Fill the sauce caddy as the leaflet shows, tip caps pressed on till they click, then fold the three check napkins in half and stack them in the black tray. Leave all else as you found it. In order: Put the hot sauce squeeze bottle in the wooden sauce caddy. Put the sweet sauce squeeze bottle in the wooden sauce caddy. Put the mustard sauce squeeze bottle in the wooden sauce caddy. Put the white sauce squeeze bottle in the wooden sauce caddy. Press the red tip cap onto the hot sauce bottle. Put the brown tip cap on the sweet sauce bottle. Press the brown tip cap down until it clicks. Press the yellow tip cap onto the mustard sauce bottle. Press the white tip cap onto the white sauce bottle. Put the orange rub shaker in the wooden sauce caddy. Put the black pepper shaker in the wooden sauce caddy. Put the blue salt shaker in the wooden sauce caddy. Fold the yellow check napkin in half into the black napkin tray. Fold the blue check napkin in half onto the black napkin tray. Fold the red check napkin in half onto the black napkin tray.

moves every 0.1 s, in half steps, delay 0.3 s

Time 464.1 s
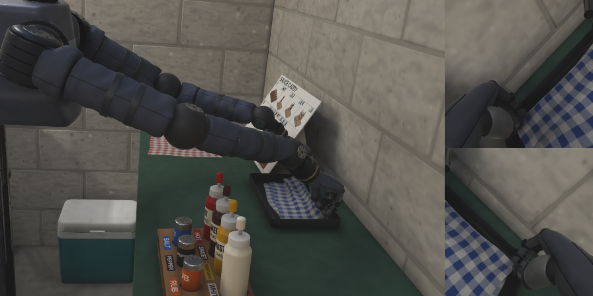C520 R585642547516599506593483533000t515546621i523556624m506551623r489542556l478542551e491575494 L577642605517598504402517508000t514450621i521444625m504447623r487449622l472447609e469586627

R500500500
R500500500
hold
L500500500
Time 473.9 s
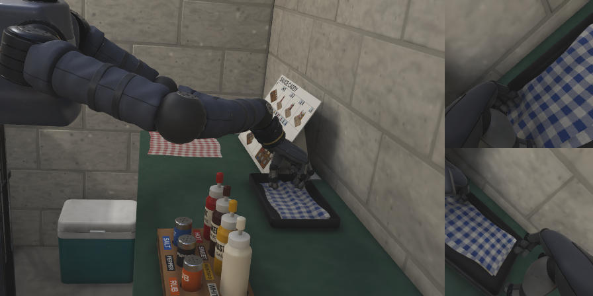C520 R557623544504600501596496527052t514513624i524580626m507580625r490540566l479539560e490563468 L566647601501600500400501493064t515493625i521415625m504414625r487416622l473416610e466589629

L494470501t499515501i500492501m500498501r500497500l500496500
L487468500500502500500m500495501
L483468499l500495500
L487482497l500499500
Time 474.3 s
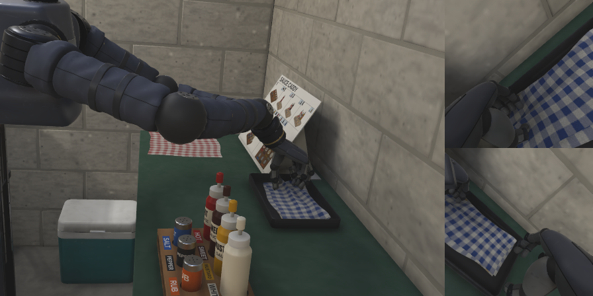C520 R557623544503600501596496527052t514513624i524580626m507580625r490540566l479539560e490563468 L566643600501600500400501493029t516470622i521428624m504422624r487423622l473421609e466588630

L496494499
hold
hold
R490496503500502500500t501499500i500501500m500501500 L493492502500502500500t500499500i500501500m500501500r500501500l500501500
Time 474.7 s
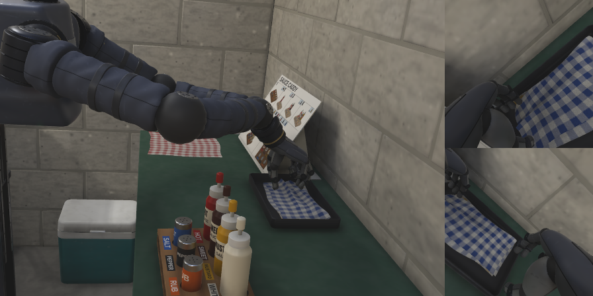C520 R557623544504600501596496527052t514513624i524580626m507580625r490540566l479539560e490563468 L563638600502600500400502494057t515489624i521417626m504417625r487417622l472414609e465588634

R479490507500506500500 L483480505500506500500
R469482511500510500500 L474470510500508500500
R459476513500512500500 L470460512500512500500
R450474519499516502500 L462450516500514500500
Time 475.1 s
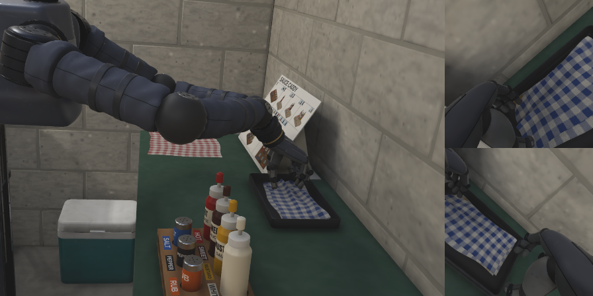C520 R556622544503600501597496526053t515513624i524580626m507581625r490540566l479539560e490563468 L562637601501600500400501495057t515489624i521417626m504417625r487417622l472415610e465588634

R445472525499518502500 L457442519500518500500
R445470538499520502500 L458442528500520500500
R450470550499520502500e517486546 L463444537500520500500t500499500r500501500l500501500
R459476562499520502500 L473448547500520500500i500501500m500501500
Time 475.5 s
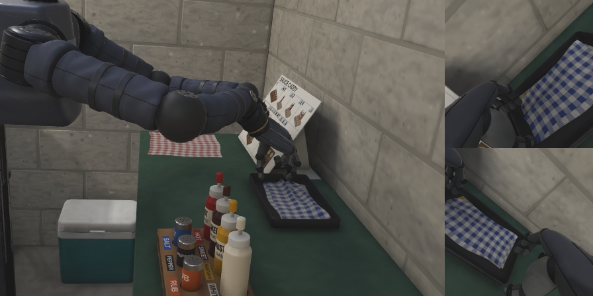C520 R547617547503600501599497516053t515512624i524581626m507581625r490540566l479539560e490562467 L555628603502600500400502504056t515488624i521418626m504417625r487417622l472415609e461588643

R467478571500522500500 L483454558500520500500
R471480576500522500500 L494462569499522502500
R472480577499520502500 L501466577499522502500
R472480577499520502500e505488591 L504470582500522500500
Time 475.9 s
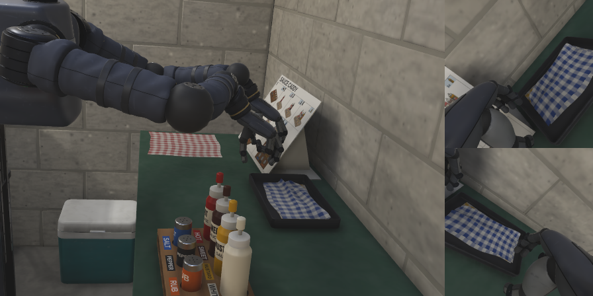C520 R537611559503600500600497501053t515512624i524581626m507581625r490540566l479539560e493560476 L548616612503600500402502520055t515488624i521418626m504418625r487418622l472416610e455584654

R472480575500522500500 L506470583500522500500
R474480571501520498500 L504474579500520500500
R475484567500518500500 L504476572500518500500
R479486555500514500500e490480568 L504480559500516500500
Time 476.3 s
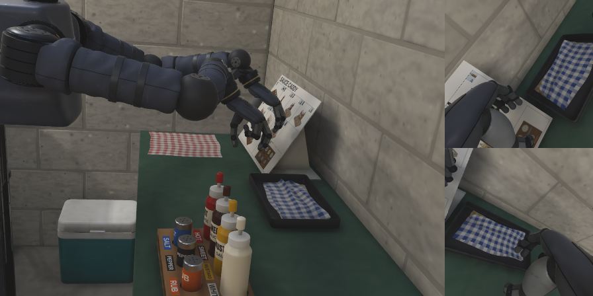C520 R531607575502600499599498485053t515512624i524581626m507581625r490540566l479539560e495559496 L548609628502600499407502535054t515488624i521419626m504418625r487418622l472417610e451578662

R484488543500512500500e491470554 L503482548500512500500
R489490530500510500500e491478537 L503488535500510500500
R491494521500506500500e492492529 L503492522
Re496498515 L503494510
